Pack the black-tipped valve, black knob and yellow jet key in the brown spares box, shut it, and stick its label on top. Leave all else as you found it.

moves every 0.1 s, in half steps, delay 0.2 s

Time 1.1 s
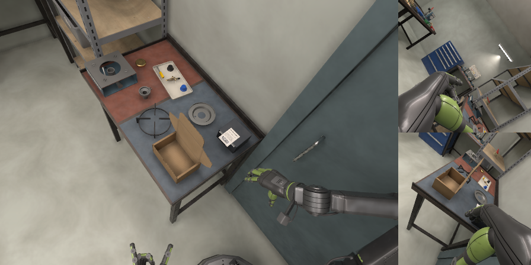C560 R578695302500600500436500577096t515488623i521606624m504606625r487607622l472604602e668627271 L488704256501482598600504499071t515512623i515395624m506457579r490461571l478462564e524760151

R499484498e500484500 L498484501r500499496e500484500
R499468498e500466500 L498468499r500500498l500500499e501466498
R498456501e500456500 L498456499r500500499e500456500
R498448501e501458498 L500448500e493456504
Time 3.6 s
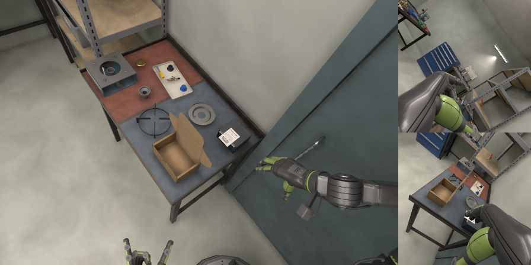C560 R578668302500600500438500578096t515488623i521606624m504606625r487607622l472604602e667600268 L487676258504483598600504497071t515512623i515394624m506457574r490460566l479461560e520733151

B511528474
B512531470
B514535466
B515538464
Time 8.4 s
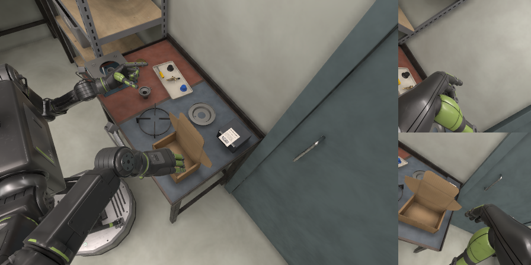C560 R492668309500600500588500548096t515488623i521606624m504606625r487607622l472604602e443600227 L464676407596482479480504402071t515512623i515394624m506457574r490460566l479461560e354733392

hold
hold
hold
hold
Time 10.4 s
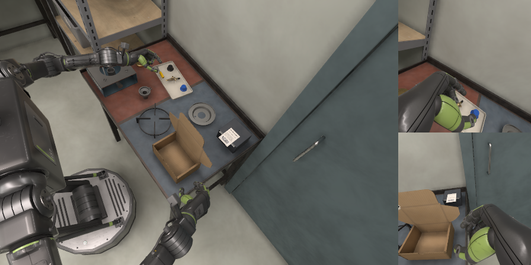C560 R519697300474571565594502535034t515523624i521570625m504572625r488572622l472574609e454658207 L476707452583553483479501402027t515483624i515425625m506457574r490460566l479461560e357705434

R533548475506514498500t500499500 L518550582502498522500
R521530484503510497500 L518552580501496520500
R508512492 L518556568502496516500
R501502498 L520556551503498512500
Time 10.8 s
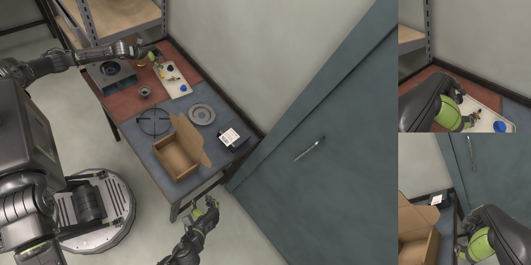C560 R530712293481564574597501524034t515523624i521571625m504571625r488572622l472574609e454672208 L481720471572568486481500402027t515483624i515424625m506457574r490460566l478461560e367701437

L517546531
L512532515
R496496499 L503516505
hold
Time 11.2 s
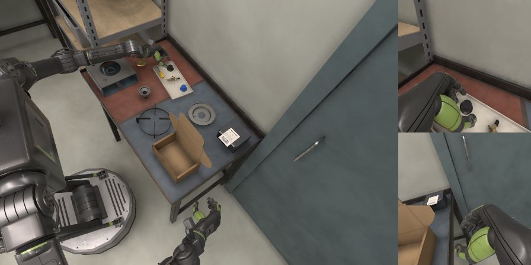C560 R532714293483564575598500522034t515523624i521571625m504571625r488572622l472574609e454674208 L485732483566574488482500402027t515483624i515424625m506457574r490460566l478461560e377701436

hold
hold
L500498500
hold
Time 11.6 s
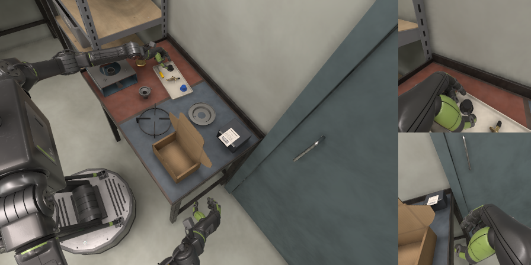C560 R531714292483564575597500522034t515523624i521571625m504571625r488572622l472574609e454673208 L486734484566574488482500402027t515483624i515424625m506457574r490460566l478461560e378701436

hold
R496494499
hold
hold
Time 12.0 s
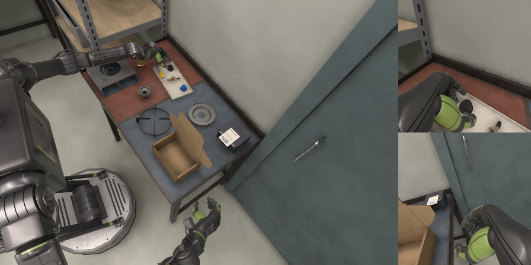C560 R531714292483564575597500522034t515523624i521571625m504571625r488572622l472574609e454673208 L486734484566574488482500402027t515483624i515424625m506457574r490460566l478461560e378701435

hold
L501506510
L505514517
L505524511
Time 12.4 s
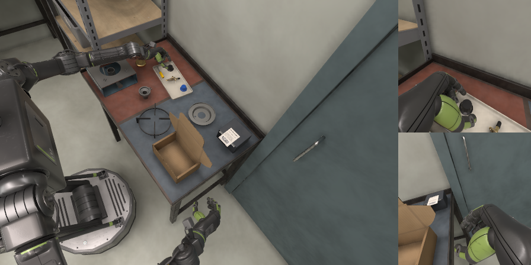C560 R531714292483564575597500522034t515523624i521571625m504571625r488572622l472574609e454673208 L486734484566574488482500402027t515483624i515424625m506457574r490460566l478461560e378701435

L501530504
L499526502
L498518501
hold
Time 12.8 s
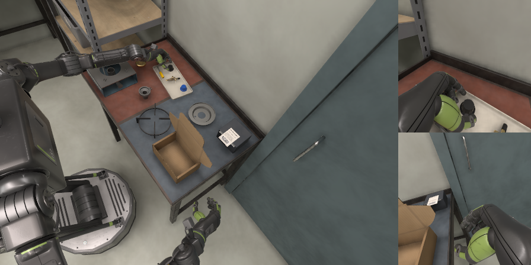C560 R531714292483564575597500522034t515523624i521571625m504571625r488572622l472574609e454673208 L487740486566574488482500402027t515483624i515424625m506457574r490460566l478461560e381702434

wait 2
Lt500495500i500505500
hold
Lt500495500
Lt500496500i500504500
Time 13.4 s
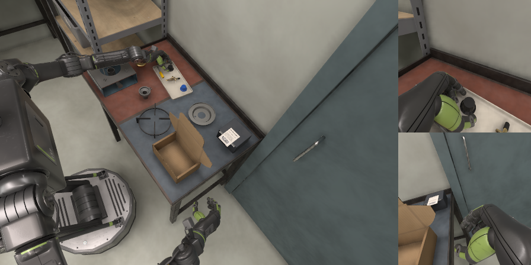C560 R531714292483564575597500522034t515523624i521571625m504571625r488572622l472574609e454673208 L487742486566574488482500402026t515482624i515425625m506457574r490460566l478461560e382703434

Lt500496500i500504500
Lt500496500i500504500
Lt500496500i500504500
Lt500496500i500504500
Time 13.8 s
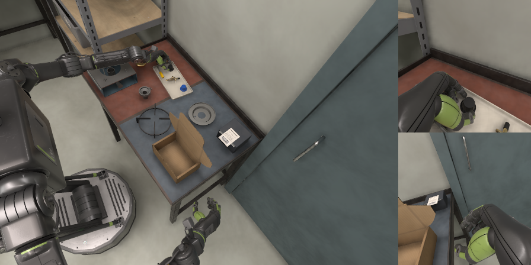C560 R531714292483564575597500522034t515523624i521571625m504571625r488572622l472574609e454673208 L487742486566574488482500402017t515476624i515430625m506457574r490460566l478461560e382703434

Lt500496500i500505500
Lt500498499i500503499
Lt500492498i501508498m500500498r500500498l501500498
Lt501487496i502512496m500500497r500500497
Lt501486496i502513496m500500497r500500497l501500497
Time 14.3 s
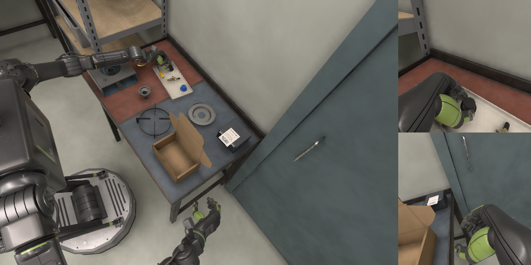C560 R531714292483564575597500522034t515523624i521571625m504571625r488572622l472574609e454673208 L487742486566574488482500402012t516473625i515434626m506457574r490460566l478461560e382702434

Lt501486496i502513496m500500497r500500497
Lm500500497r500500497l501500497
Lm500500497r500500497
Lm500500497r500500497l500500498
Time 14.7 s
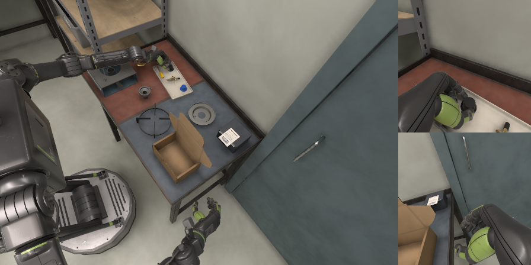C560 R531714292483564575597500522034t515523624i521571625m504571625r488572622l472574609e454673208 L487742486566574488482500402010t516471624i516435625m506456570r490460562l479461556e382703434

Lm500500497r500500497l500500498
hold
L496496501m500500497r500499498l500499498
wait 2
L498498499m500499498r499499499l500499499
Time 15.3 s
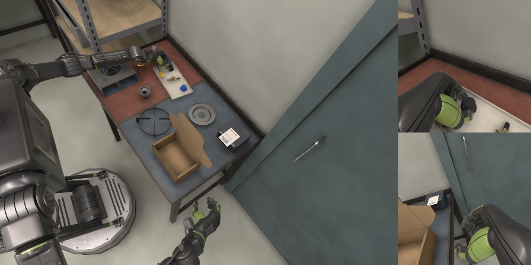C560 R531714292483564575597500522034t515523624i521571625m504571625r488572622l472574609e454673208 L487742486566574488482500402010t515471624i516435625m506456566r491460558l479461553e381702434

hold
L498496499
L498480499r500498499l500499499
L496464493e489486511
L492452471499504496500
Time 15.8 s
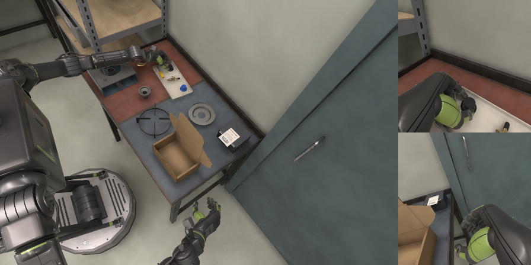C560 R531714292483564575597500522034t515523624i521571625m504571625r488572622l472574609e454673208 L487741486566574488482500402010t515471624i516435625m506455563r490459557l478459551e381702434

L487450443498508494500
L482456420498510492500
L481466406497512490500
L479474400497512488500
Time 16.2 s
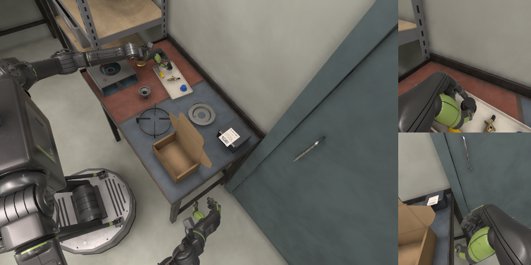C560 R531714292483564575597500522034t515523624i521571625m504571625r488572622l472574609e454673208 L485731478568572485479500402010t515471624i516435625m506455563r490457556l478458550e375701436

L481478399497512488500
L485480398499514490500e462514491
L487482398500514492500
L486484396498514492500
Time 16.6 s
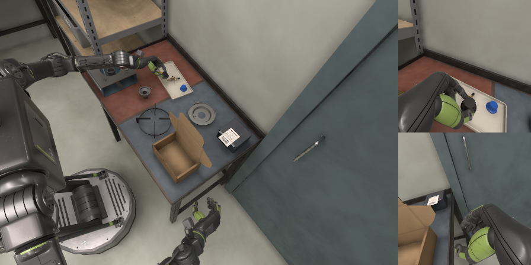C560 R531714292483564575597500522034t515523624i521571625m504571625r488572622l472574609e454673208 L481726456572566478471501404010t515471624i516435625m506455563r490457556l478458550e364705434

L489484397498514494500
L493484398501516496500
R498498501 L495486398501516496500e502518485
L497486397501514498500e510518483
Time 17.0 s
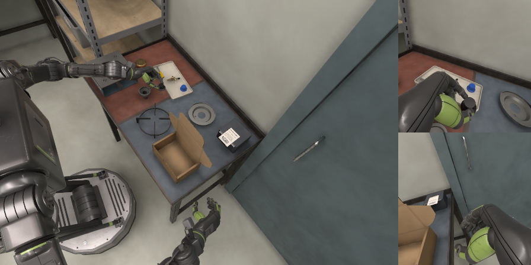C560 R531714292483564575597500522034t515523624i521571625m504571625r488572622l472574609e454673208 L479722435573563472462502407010t515471624i516435625m506455563r490457556l478458550e359710431

L502486398502514499500
L506484399502516501500
L510486398503516503500t502486496
L516486398503514505500e557520474
